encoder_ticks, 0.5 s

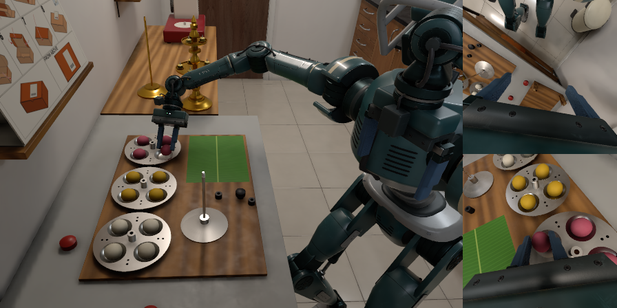R joints 94 76 -117 63 -32 62 -88, 491 -510 59, 40 54 -74, 80 -60 -1, 35. L joints 154 42 -110 108 141 -101 63, 308 170 391, 0 0 -100, 0 100 0, 110. Torso joints 319. Base. Camera 740 453 729, -37 -72 -58, -90 44 3
3119,2915,715,2759,1682,2753,1042,35,3797,2529,799,3281,3650,901,2761,110,319,0,0,2048

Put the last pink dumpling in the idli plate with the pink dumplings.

3106,2877,672,2701,1747,2744,993,34,3797,2528,800,3277,3651,899,2760,110,317,0,0,2048
